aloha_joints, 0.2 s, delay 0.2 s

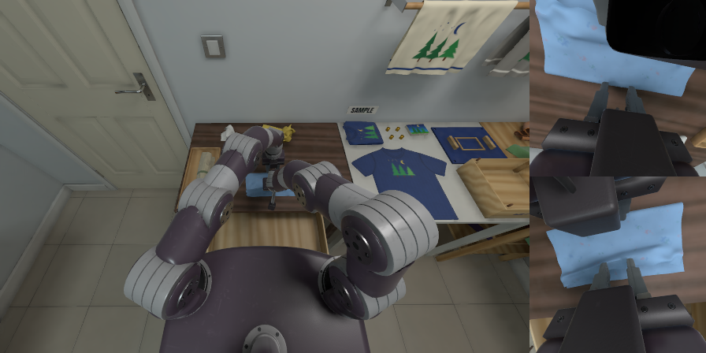R joints -25 18 93 39 -57 12 78, 472 -39 828, 42 1 -91, 3 -100 0, 31. L joints -24 80 1 52 -1 45 -153, 565 -35 824, 4 -1 -100, -4 100 -1, 32. Torso joints 765. Base. Head 0 57. Camera 13 0 1627, 54 0 -84, 0 -100 0
[-0.423, 1.399, 0.015, 0.901, -0.017, 0.785, -2.671, 0.34, -0.440, 0.316, 1.627, 0.680, -0.993, 0.208, 1.357, 0.33, 0.765, 0.000, 0.000, 0.000, 0.002, 1.001]

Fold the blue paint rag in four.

[-0.422, 1.412, 0.013, 0.888, -0.016, 0.786, -2.681, 0.34, -0.445, 0.330, 1.651, 0.635, -1.006, 0.216, 1.381, 0.36, 0.765, 0.000, 0.000, 0.000, 0.003, 1.001]
